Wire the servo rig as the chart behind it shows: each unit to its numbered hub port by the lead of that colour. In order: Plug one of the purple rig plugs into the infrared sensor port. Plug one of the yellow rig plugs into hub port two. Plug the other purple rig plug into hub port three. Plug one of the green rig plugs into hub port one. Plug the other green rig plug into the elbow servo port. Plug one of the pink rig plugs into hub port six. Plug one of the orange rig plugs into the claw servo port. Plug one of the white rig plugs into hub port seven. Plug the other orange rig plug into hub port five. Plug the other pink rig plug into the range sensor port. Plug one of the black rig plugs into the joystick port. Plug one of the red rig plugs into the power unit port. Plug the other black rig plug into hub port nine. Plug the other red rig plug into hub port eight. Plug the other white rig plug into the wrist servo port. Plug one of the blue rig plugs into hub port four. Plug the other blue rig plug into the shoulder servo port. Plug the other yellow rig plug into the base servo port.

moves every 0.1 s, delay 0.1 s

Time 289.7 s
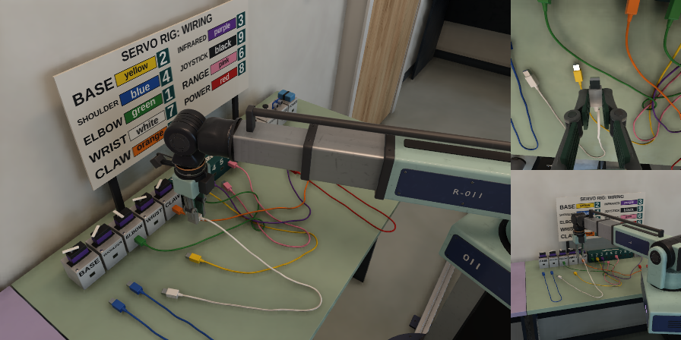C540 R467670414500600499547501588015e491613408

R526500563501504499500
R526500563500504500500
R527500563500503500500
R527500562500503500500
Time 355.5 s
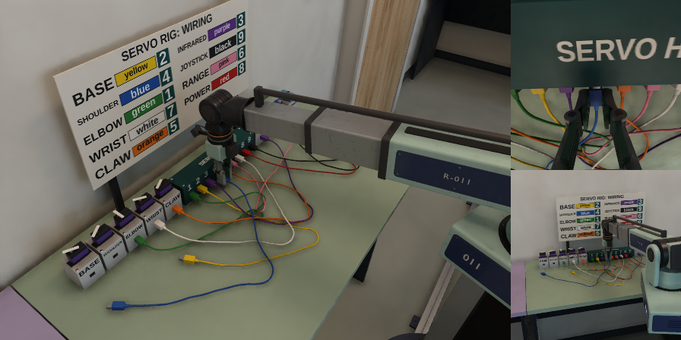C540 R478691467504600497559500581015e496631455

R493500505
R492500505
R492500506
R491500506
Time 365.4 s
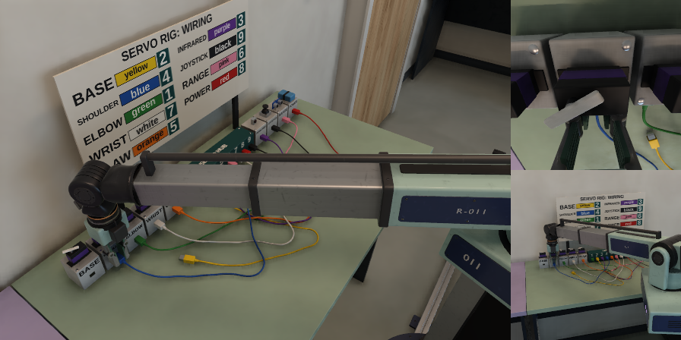C540 R420691397500600500559500581015e444631394

hold
hold
R501500499500500500514
R501500499500500500513
hold
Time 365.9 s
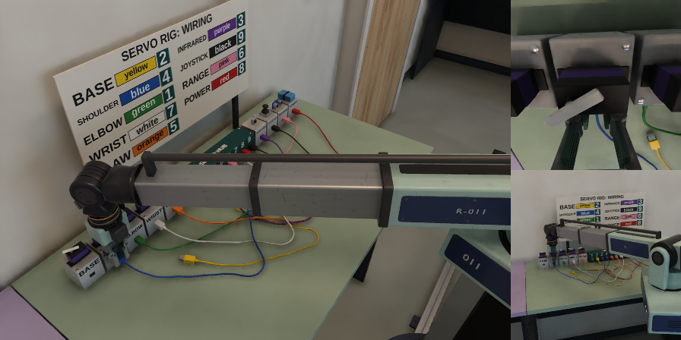C540 R420691397500600500559500581015e445631394

hold
hold
hold
R500493500
R501481500
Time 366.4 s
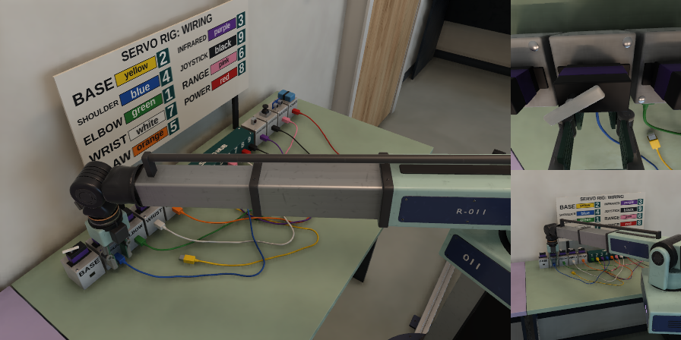C540 R420691397500600500559500581028e445631393

R511474502500496500500
R530477503500490500500
R547486505500485500500
R556494506500481500500
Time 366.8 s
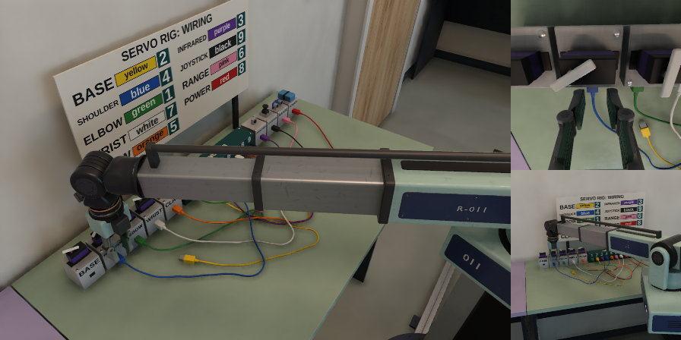C540 R424684398500600500556500583028e449625394

R558499507500480500500
R559502507500480500500
R555502506500482500500
R548502505500485499500
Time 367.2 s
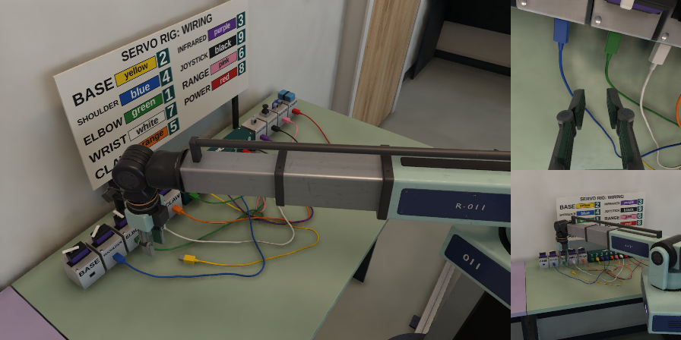C540 R444683400500600500535500594028e469624395

R533502503500490499500
R518502502
hold
hold
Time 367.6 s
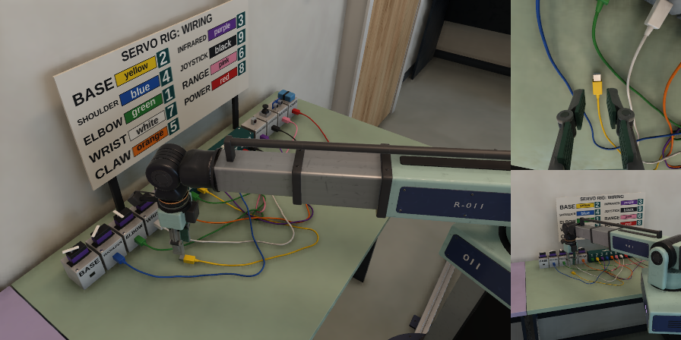C540 R458683401500600500521500598028e482624396

hold
R503508500
R507518499
R508526499
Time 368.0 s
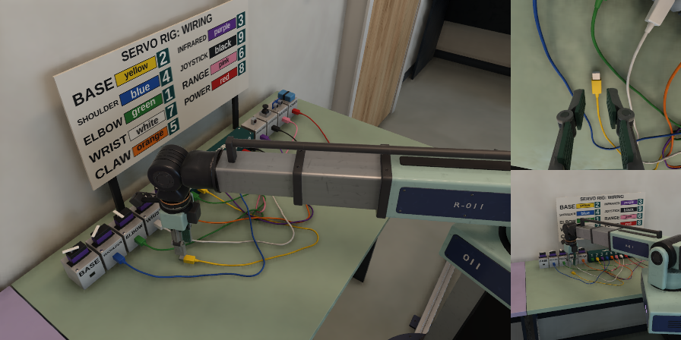C540 R458685401500600500521500598028e482625396

R507528499
R504525499
R503520500
R501512500
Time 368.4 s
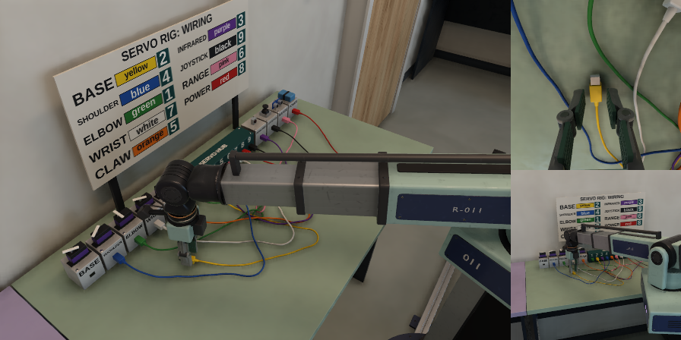C540 R461694401500600500521500598028e485633396

hold
hold
hold
R500500500500499500472
hold
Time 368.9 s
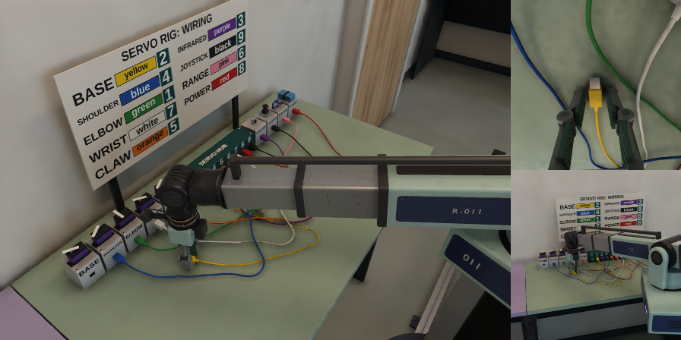C540 R461696401500600500521500598028e485635396

hold
hold
hold
hold
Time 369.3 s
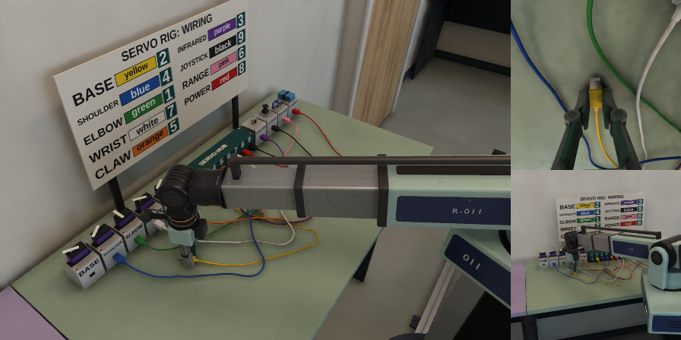C540 R461696401500600500520500598015e485635396

R500497500500501500500
R500485500
R498471499500503500500
R491457495500506500500
R480452489500509500500
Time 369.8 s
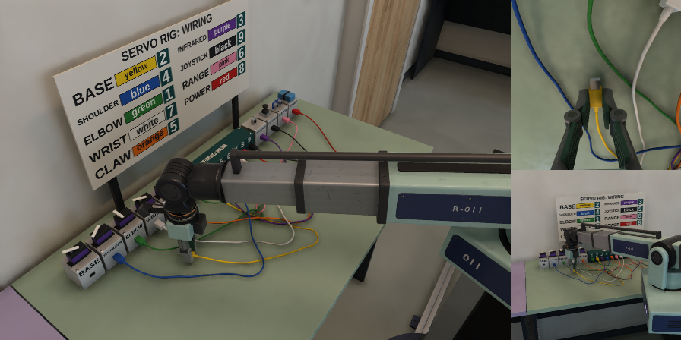C540 R460690401500600500522500598015e485631396

R465462482500511500500
R452477476500512500500
R444491471500513500500
R441498470500514500500
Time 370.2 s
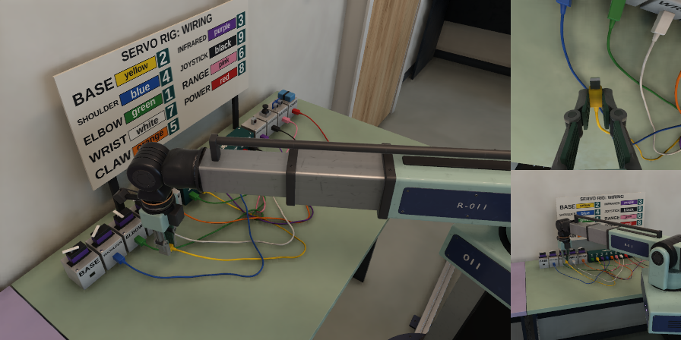C540 R451678395500600500533500594015e475620391

R442500469500514500500
R443503471500514500500
R446514475500513501500
R452526481500511501500
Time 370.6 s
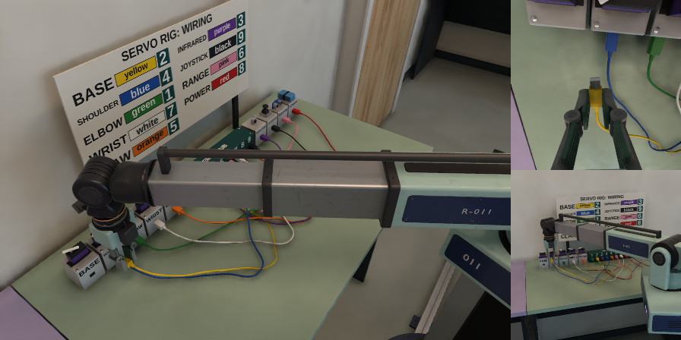C540 R427678384501600500551499586015e454619382

R466535490500508501500
R480535497500505500500
R493523502500503500500
R498511502
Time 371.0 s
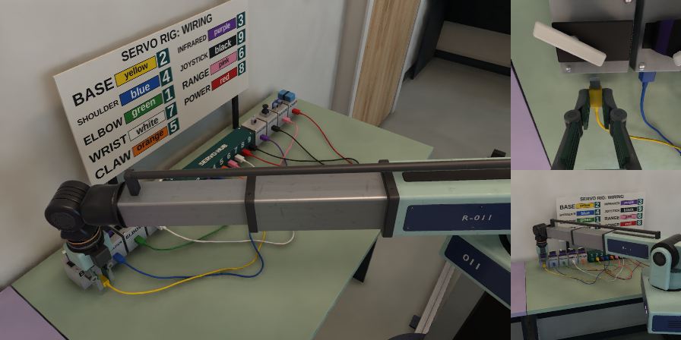C540 R416689380501600500559499581015e441629378

hold
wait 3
R497500502
R495500503
R493500505
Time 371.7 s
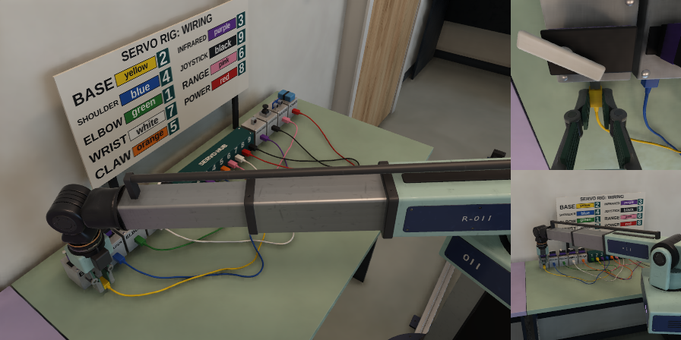C540 R416691381500600500559499581015e440631379

R493500505
R493499505
R492500505
R492500506
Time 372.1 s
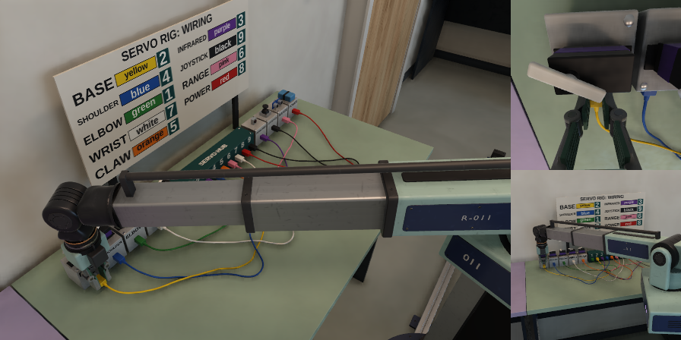C540 R413691382500600500559499581015e438631380

R491499506500500501500
R491499506
R491499506
hold
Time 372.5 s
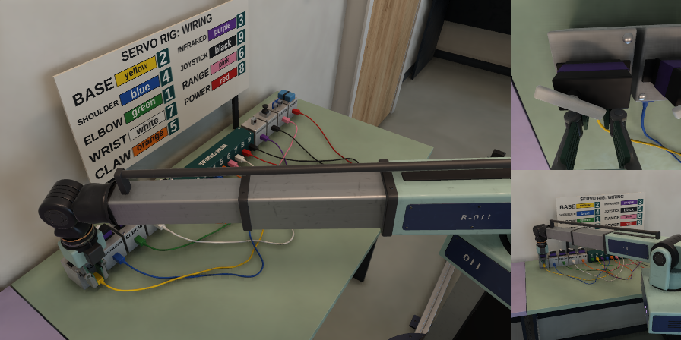C540 R411691384501600500559500581015e435631382

hold
R498500500
R501500498
hold
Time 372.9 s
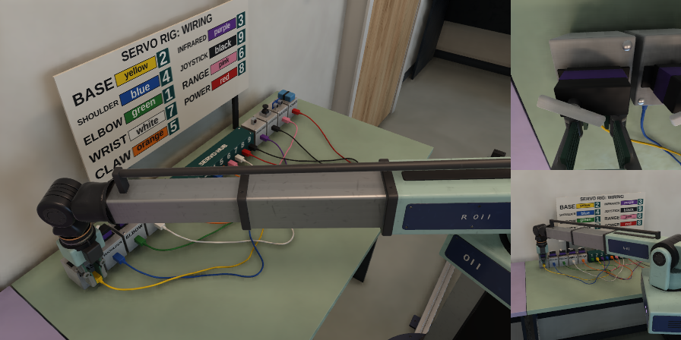C540 R411691384501600500559500581015e435631383

hold
R502499499
R502499499500500500514
R502499499500500500513
hold
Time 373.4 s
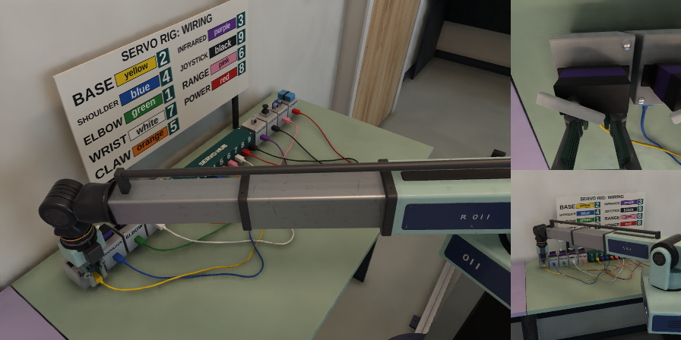C540 R411691384500600500559500581015e436631382

hold
hold
hold
R500498500
R500488500
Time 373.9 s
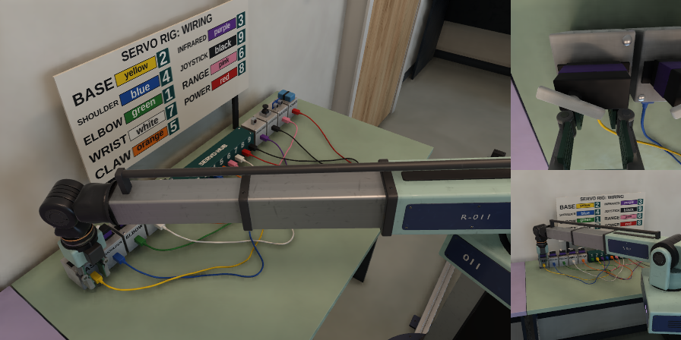C540 R411691384500600500559500581028e436631382

R501476499
R506463495
R514457489
R524457482
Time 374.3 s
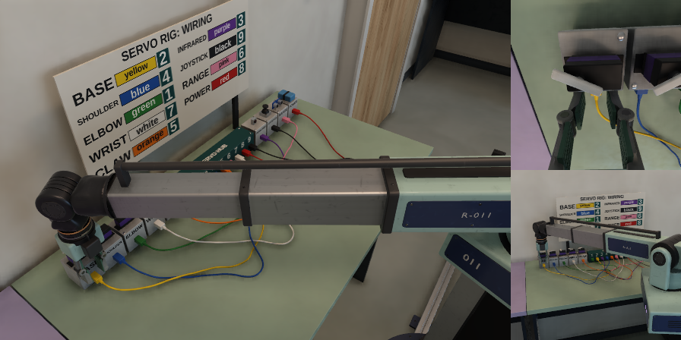C540 R412684383500600500559500581028e437625381

R533462476
R538469473
R540475471
R536479473
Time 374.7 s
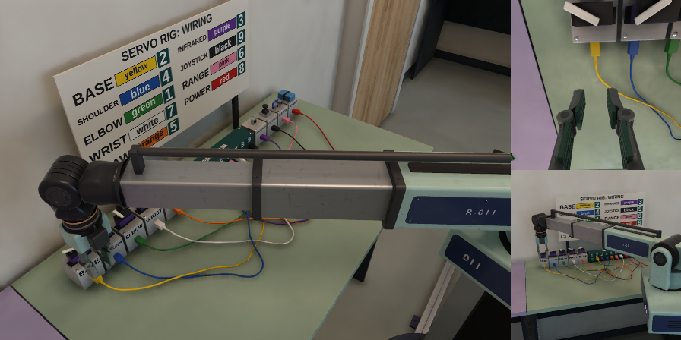C540 R422670376500600500559500581028e447613375

R530484479
R518490487
hold
hold
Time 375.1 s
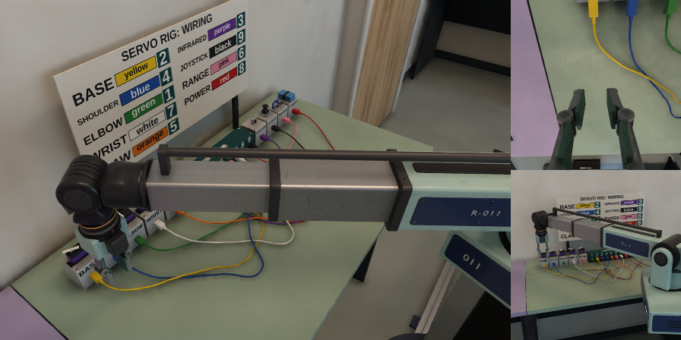C540 R433664368500600500559500581028e458607368

hold
hold
R500500500
hold
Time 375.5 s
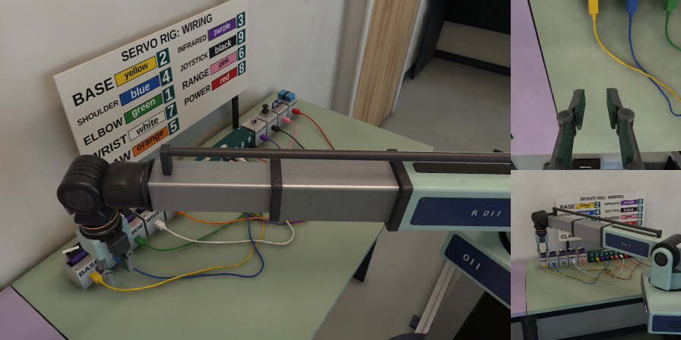C540 R433663368500600500559500581028e458607367

hold
hold
hold
hold
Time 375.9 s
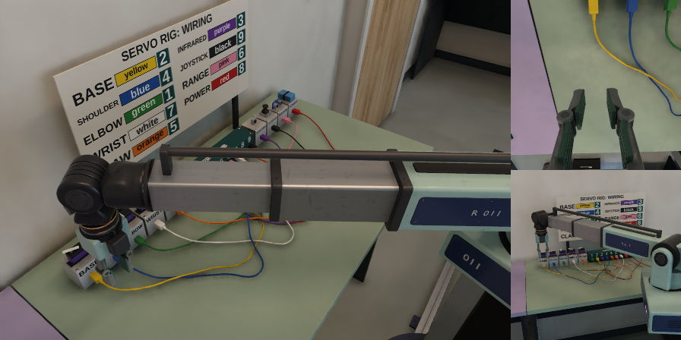C540 R433663368500600500559500581028e458607367

hold
hold
hold
hold
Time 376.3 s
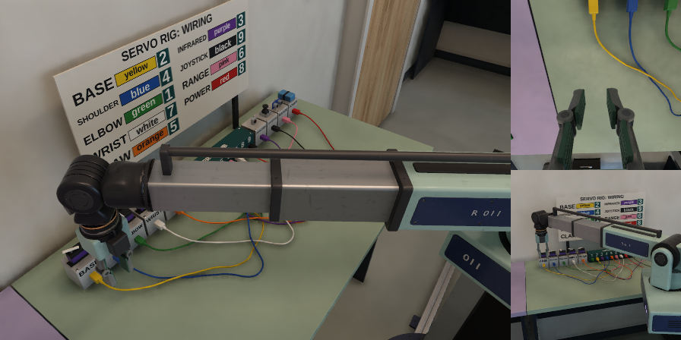C540 R433663368500600500559500581028e458607367

done
